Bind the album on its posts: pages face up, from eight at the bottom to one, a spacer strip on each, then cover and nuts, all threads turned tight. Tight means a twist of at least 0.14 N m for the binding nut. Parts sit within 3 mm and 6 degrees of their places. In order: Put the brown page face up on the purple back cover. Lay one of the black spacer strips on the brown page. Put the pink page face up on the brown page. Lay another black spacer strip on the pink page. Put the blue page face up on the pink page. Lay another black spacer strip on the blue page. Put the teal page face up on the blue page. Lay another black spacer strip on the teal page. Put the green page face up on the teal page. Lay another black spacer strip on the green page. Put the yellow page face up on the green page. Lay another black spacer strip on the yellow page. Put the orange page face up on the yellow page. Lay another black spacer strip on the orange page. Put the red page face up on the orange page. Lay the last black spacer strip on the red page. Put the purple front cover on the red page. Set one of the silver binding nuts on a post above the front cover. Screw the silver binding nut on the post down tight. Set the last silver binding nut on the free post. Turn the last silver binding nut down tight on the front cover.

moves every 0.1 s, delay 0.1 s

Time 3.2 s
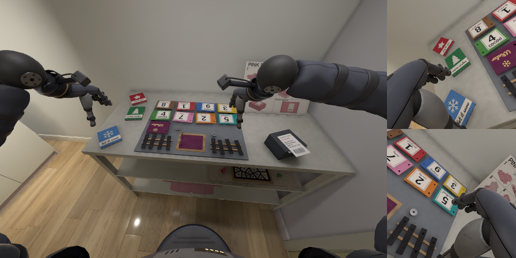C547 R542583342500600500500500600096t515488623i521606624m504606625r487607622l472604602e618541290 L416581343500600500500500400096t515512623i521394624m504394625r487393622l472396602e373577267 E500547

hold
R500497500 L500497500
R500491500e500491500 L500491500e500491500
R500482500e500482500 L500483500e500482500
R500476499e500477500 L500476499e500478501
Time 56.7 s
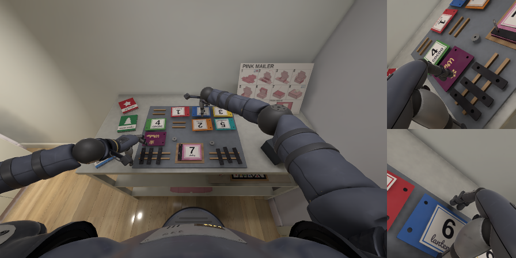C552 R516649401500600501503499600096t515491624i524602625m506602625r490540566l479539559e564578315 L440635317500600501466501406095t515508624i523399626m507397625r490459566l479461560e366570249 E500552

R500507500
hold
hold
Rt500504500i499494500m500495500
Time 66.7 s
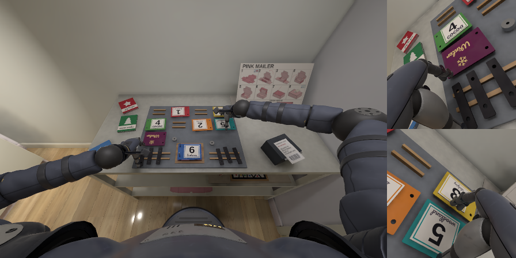C552 R548645374500600501495499600095t515492624i523602625m506602625r490540566l479539559e608568301 L439645320500600501509501400096t515509624i523399626m507397625r490459566l479461560e371583255 E500552

hold
hold
hold
L500502500
L500505499
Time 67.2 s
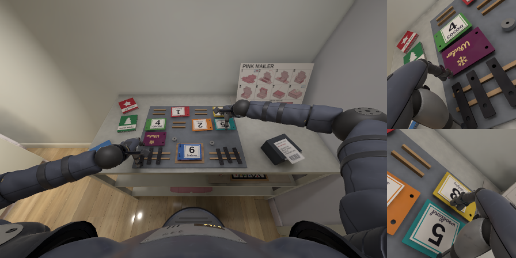C552 R548645374500600501495499600095t515492624i523602625m506602625r490540566l479539559e608568301 L438645320500600501509501400096t515509624i523399626m507397625r490459566l479461560e371583255 E500552

L500510499
L500513500e500501501
L500513500
L500510500
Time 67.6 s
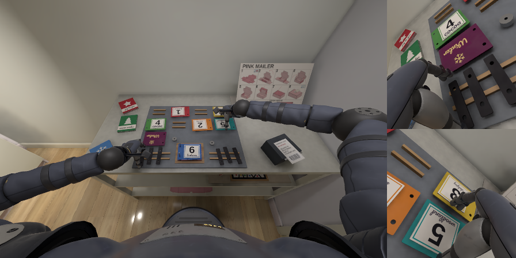C552 R548645374500600501495499600095t515492624i523602625m506602625r490540566l479539559e608568301 L439649320500600501509501400096t515509624i523399626m507397625r490459566l479461560e371584255 E500552

L500506499
hold
L499501500
Lt500496501i500501500m500504500
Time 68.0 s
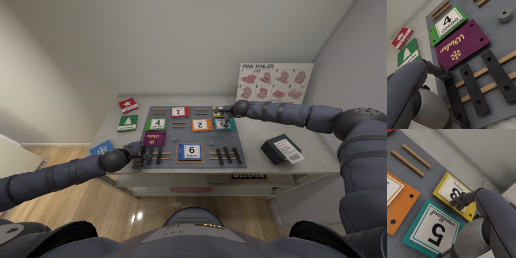C552 R548645374500600501495499600095t515492624i523602625m506602625r490540566l479539559e608568301 L438652320500600501509501400096t515509624i523399626m507397625r490459566l479461560e372585255 E500552

L500500500t500495501i500502500
Lt500495500i500501499m500505500
Lt500502500i500494499m500505500
Lt500499500i500495498m499500500
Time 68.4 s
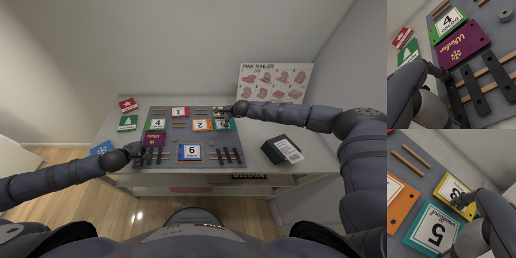C552 R548645374500600501495499600095t515492624i523602625m506602625r490540566l479539559e608568301 L438652320500600501509501400089t515506625i523402627m507401625r490459566l479461560e372585255 E500552

Lt500494501i500498499m500501500r500500498l500500498
Lr500500497l500500497
Lt500494501i500503501m500504500
Lm500506500r500500497l501500497
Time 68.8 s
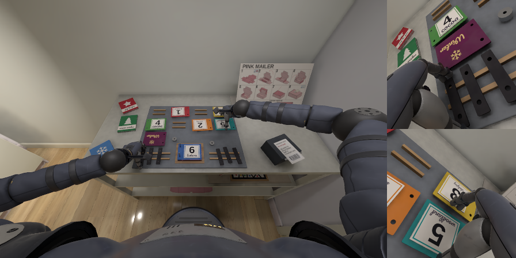C552 R548645374500600501495499600095t515492624i523602625m506602625r490540566l479539559e608568301 L438652320500600501509501400089t515504625i523399625m506401625r490459565l479461558e372585255 E500552

Lr500500497
Ll500499498
L500499500r500499498
L501495500
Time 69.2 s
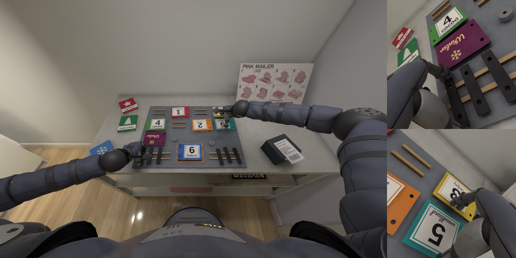C552 R548645374500600501495499600095t515492624i523602625m506602625r490540566l479539559e608568301 L438652320500600501509501400088t515504625i523401626m506402625r491460561l479461555e372585255 E500552

L503489500500501500500
L512479502m500504500r499499498l500499499
L523470504500501500500
L536469506500502500500
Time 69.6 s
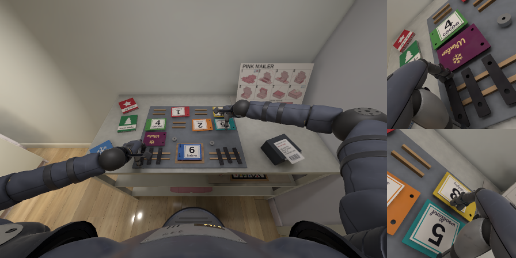C552 R548645374500600501495499600095t515492624i523602625m506602625r490540566l479539559e608568301 L441647320500600501508501400088t515504625i523401626m506402625r490458560l479460554e372585256 E500552

L546473508500503500500
L552483509500503500500e536528543
L553493509500502500500e542527543
L553499509500502500500
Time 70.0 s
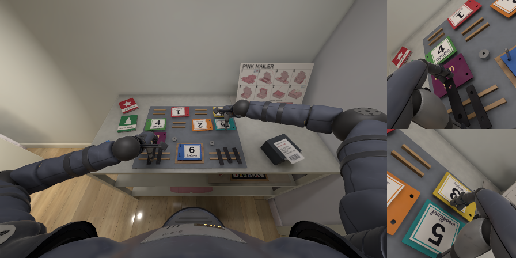C552 R548645374500600501495499600095t515492624i523602625m506602625r490540566l479539559e608568301 L459636323500600501505501400088t515504625i523401626m506402625r490458559l478459553e383594271 E500552

L550500509500503500500
L541500506
L529500504500502500500
L514500502
